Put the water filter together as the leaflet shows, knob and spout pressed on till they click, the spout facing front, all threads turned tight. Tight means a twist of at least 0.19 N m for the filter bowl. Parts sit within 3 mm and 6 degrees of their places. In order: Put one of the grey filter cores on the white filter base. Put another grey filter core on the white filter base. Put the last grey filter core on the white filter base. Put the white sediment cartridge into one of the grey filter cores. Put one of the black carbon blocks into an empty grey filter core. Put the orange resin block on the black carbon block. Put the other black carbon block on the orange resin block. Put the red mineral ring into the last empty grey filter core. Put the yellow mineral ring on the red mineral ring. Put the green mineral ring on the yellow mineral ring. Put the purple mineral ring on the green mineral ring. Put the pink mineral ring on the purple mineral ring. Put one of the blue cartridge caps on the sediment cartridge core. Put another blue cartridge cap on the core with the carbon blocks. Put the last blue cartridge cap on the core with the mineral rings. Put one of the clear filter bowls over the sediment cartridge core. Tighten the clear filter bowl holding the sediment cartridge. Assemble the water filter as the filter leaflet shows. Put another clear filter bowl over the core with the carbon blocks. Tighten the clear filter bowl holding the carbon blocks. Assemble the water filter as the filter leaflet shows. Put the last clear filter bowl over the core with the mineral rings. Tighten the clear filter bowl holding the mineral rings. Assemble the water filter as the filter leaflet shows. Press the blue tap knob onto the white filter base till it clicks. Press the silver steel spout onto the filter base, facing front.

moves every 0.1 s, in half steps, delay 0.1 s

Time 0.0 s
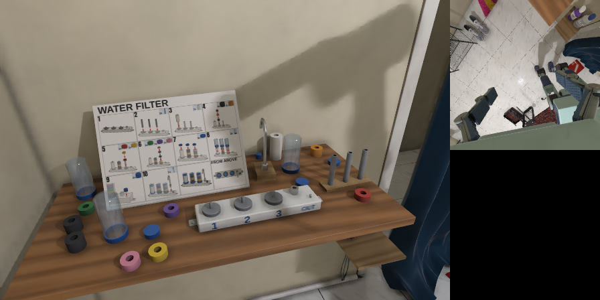C528 R635544332500600500532500595138e712453368

hold
B501501500
B502502499
B503505498
B505507496
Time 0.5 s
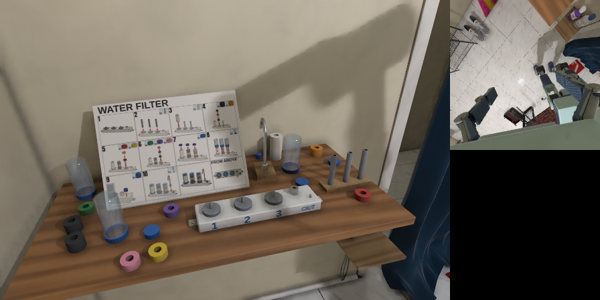C528 R634544331500600500532500595138e712453367

B508510495
B510512494
B511514493
B513516492
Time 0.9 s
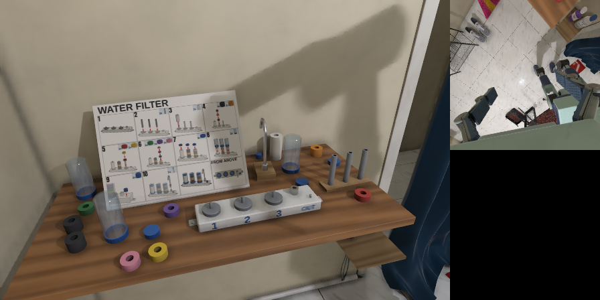C528 R627544330500600500533500594138e706453364

B515518491
B516520490
B518523489
B520525488
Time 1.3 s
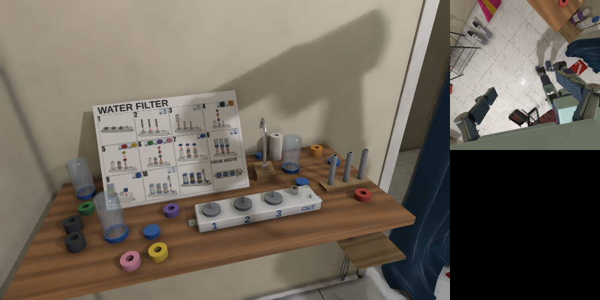C528 R617544327500600500536500593138e696453359

B521526488
B522527487
B524529485
B525531484
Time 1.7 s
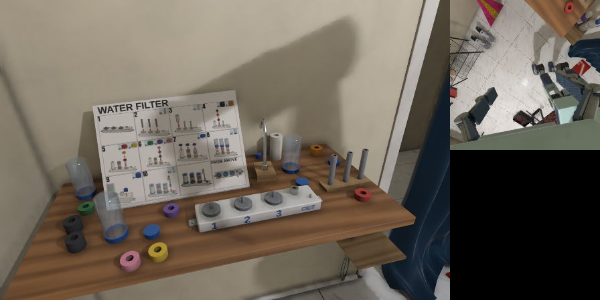C528 R604544324500600500540500592138e686453354

B526533484
B527534484
B529535483
B530536482
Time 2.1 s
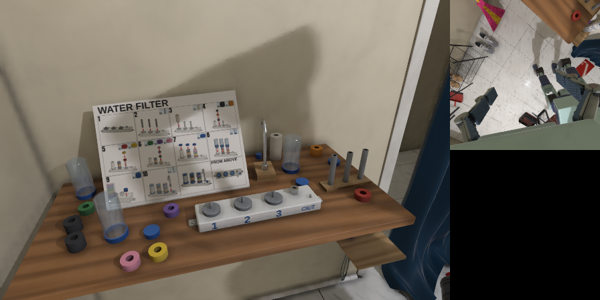C528 R584544320500600500545500589138e665453345

B530536482
B530537482
B531539481
B532539481
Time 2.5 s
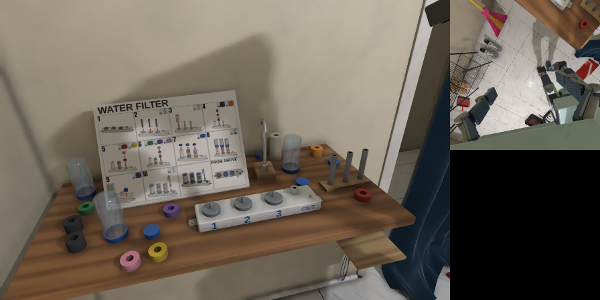C528 R563544318500600500550500587138e646453338

B532539481
B532539481
B533540480
B532540480
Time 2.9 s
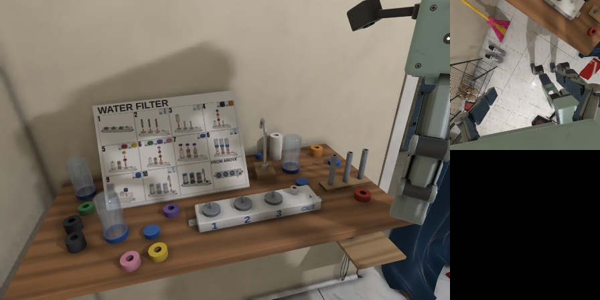C528 R544544317500600500554500584138e631453333

B532540481
B532539481
B532539481
B531538481
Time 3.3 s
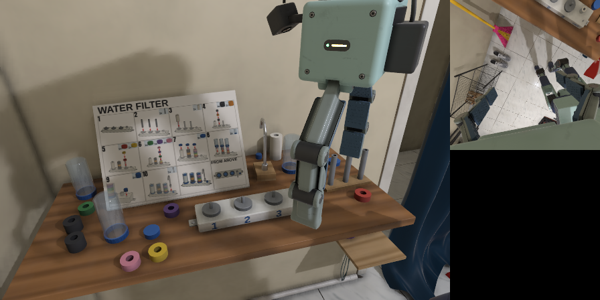C528 R520544317500600500559500580138e605453327

B531538481
B530536482
B529535483
B527534483
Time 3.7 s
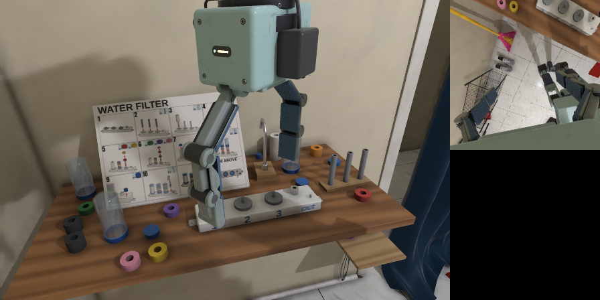C528 R499544318500600500564500577138e585453323

B526533484
B526532485
B525531485
B523529486
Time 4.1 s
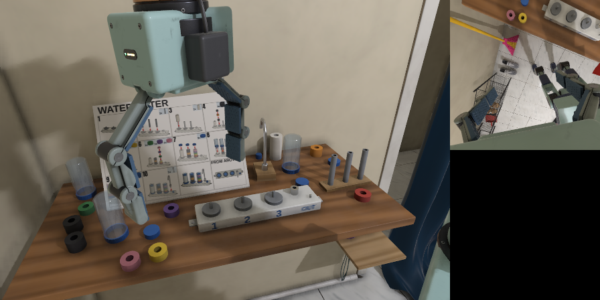C528 R484544319500600500567500574138e571453321

B522527487
B520525488
B519523488
B518521489
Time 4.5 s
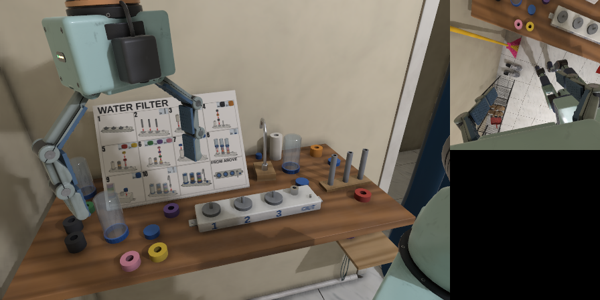C528 R469544322500600500570500572138e556453320

B516519490
B514518492
B512516493
B510513494
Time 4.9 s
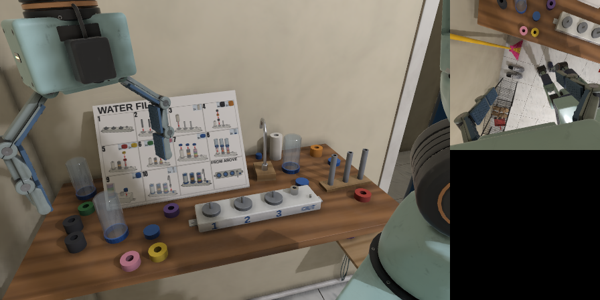C528 R459544323500600500572500570138e546453319

B508511494
B507508495
B505506497
B503504499
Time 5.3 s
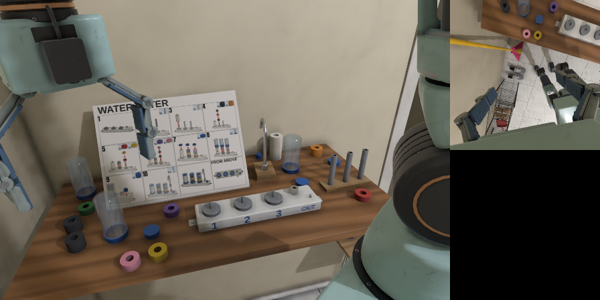C528 R454544325500600500573500568138e539453319

hold
hold
hold
hold
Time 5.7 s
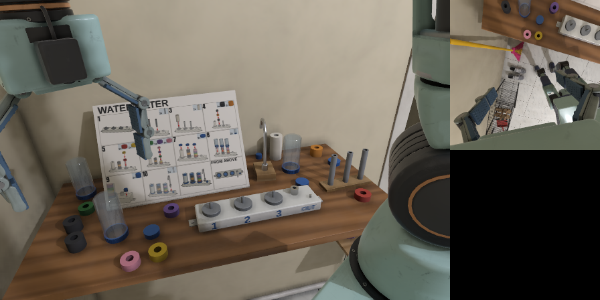C528 R453544325500600500573500568138e538453319

hold
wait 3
Re499500492
hold
R499500498500500500460
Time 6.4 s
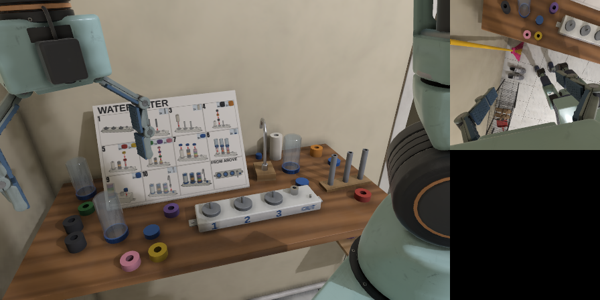C528 R453544324500600500573500568138e538453318

R509500514500500500460
R520500533500500500460
R537508555500500500460
R552518573500498500460
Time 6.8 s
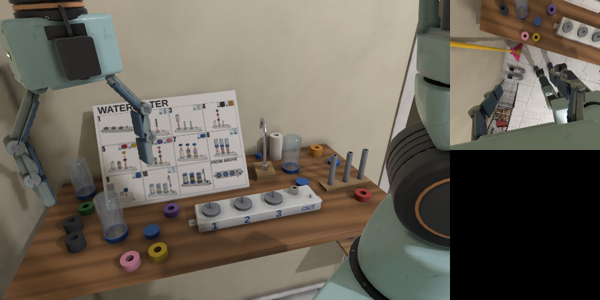C528 R457545331500600500573500568101e541453318

R561524580500498500460
R562526580500496500460
R564530579502496499464
R564530579502496499500
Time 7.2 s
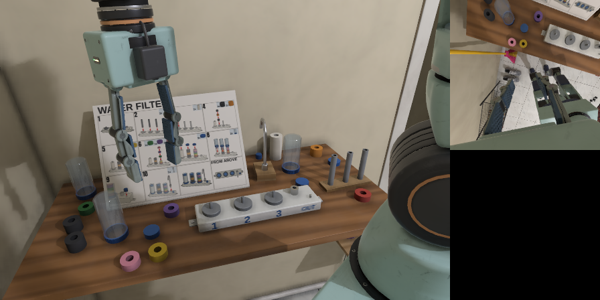C528 R471551349499600500571501570043e548452317

R565530576501496497500
R569530575501494497500
R569530573502494499500
R570530573500496500500
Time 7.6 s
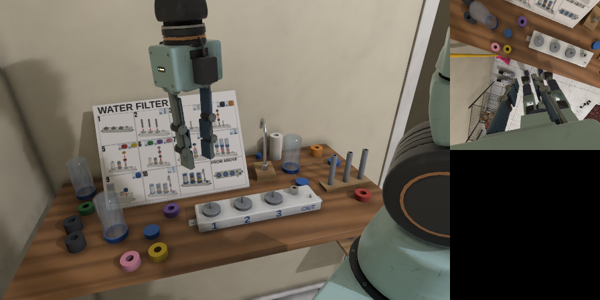C528 R486557365500600500568500573036e550452317

R572530572500496500500
R572530572502494499500
R575530569502494499500
R577528568502494499500
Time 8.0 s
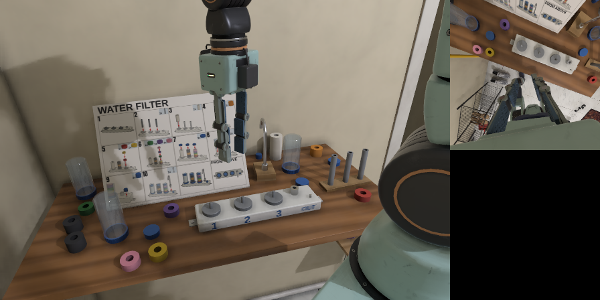C528 R500563379499600499566501575036e550452319

R577528566501494497500
R579528565501494497500
R579530565502496499500e479504531
R580528563502496499500
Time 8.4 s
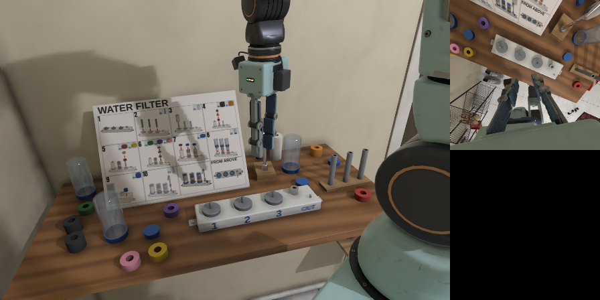C528 R517569394499600499562501578036e548453325

R579526561504494499500
R585526561502494499500
R587526558502494499500
R586526556501496497500
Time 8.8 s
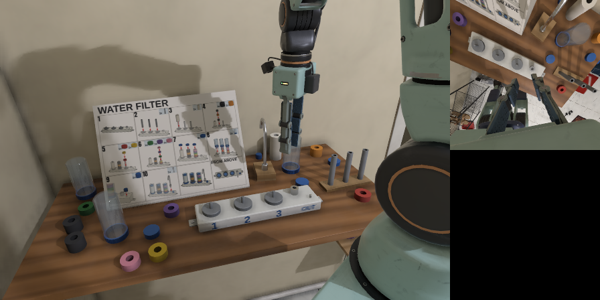C528 R537576408499600499559501581036e543455337

R587524554501496497500
R589522553502496499500
R590520549502496499500
R586518544
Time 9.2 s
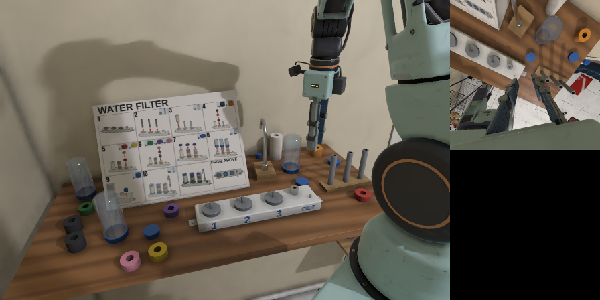C528 R555581419499600499556501583036e542459347

R570516535
R551510524
R528504513
hold
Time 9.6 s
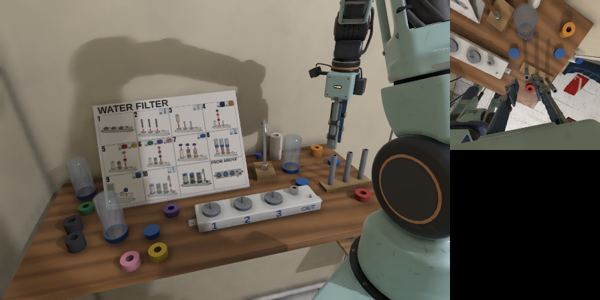C528 R568583425500600499556501583036e545463357

hold
R499500498
hold
hold
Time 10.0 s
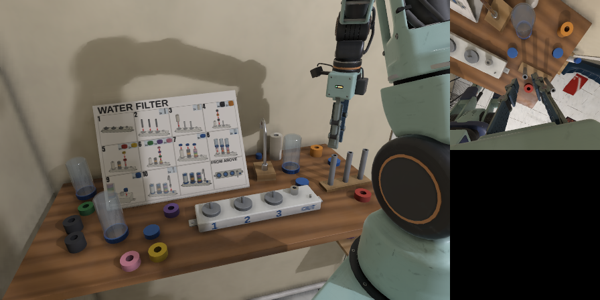C528 R569583425500600500556500583036e546463357

R500500500
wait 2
R502524499500498500500
R503548497
R503562497
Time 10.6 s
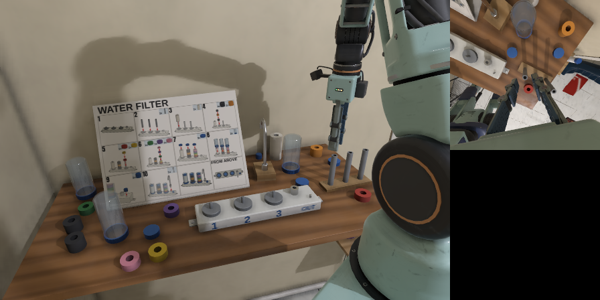C528 R569587425500600500555500583036e546463358

R500560500
R500548500
R500532500
R500516500
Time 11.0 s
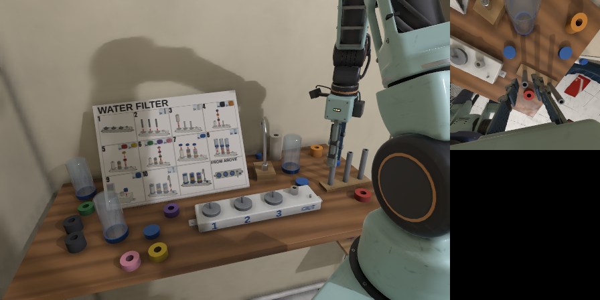C528 R569599425500600499555500583036e546468365

hold
hold
R500498500500500500473
hold
hold
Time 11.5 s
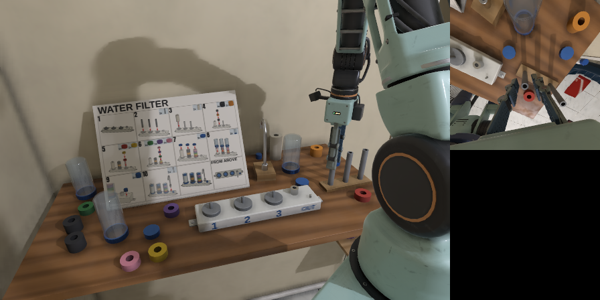C528 R569600425500600500555500583033e546469367

hold
hold
hold
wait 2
R500480500
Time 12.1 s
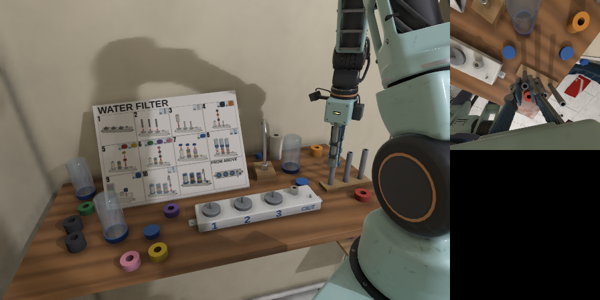C528 R569600425500600500555500583015e546469367

R497458499
R481448494
R459448487500498500500
R433458479500490500500
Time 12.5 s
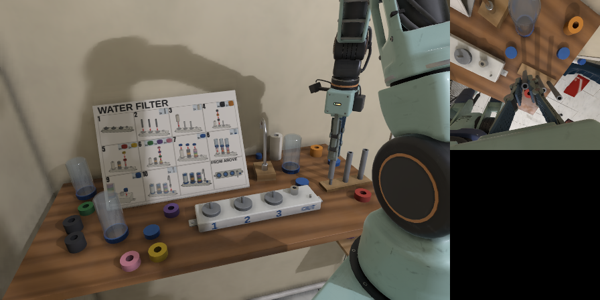C528 R566591424500600500555500583015e545464359

R411468470500482500500e474478450
R401478467500474500500
R397482467498470501500
R397484467498468501500
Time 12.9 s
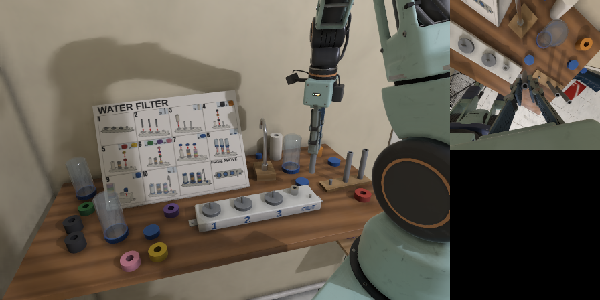C528 R550585419500600501544499590015e541460350

R397488467498468501500
R397490467498468501500
R397492467498466501500
R397494469501466502500
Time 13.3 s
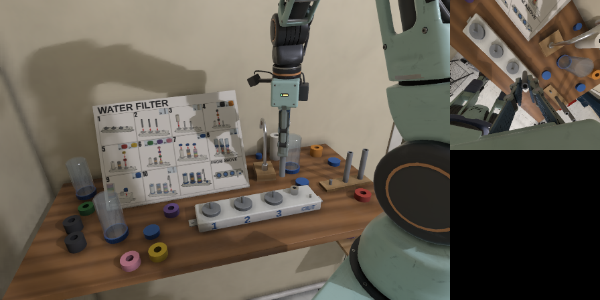C528 R527582412501600500521500598015e538458343

R395496467501466502500
R397500467501468502500
R397504467498472501500
R399510468498474501500
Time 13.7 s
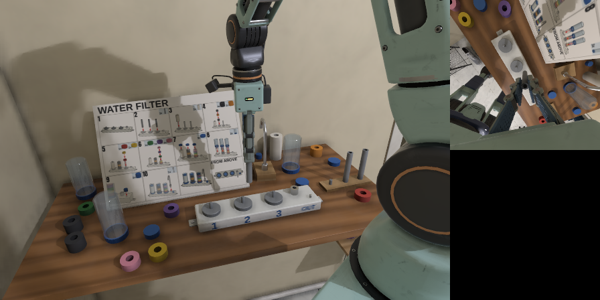C528 R502581403500600501493500600015e531458340

R404514470501478502500
R428512477501488502500
R457508486
R481504494499498503500
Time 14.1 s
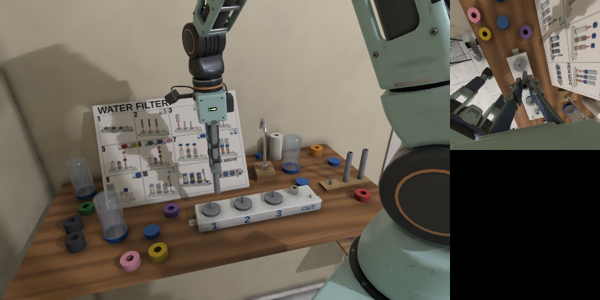C528 R484584398501600500481500598015e525461341

R495502498
hold
hold
R501500502
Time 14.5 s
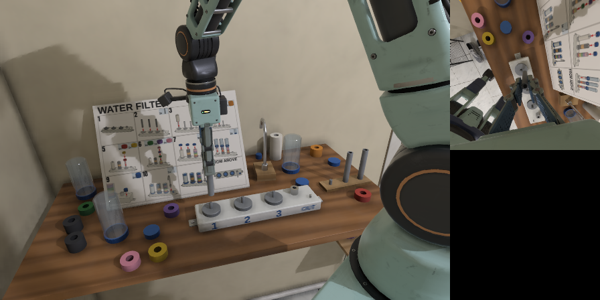C528 R482584397500600500480500598015e525461341

hold
hold
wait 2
R498504488
R496506478
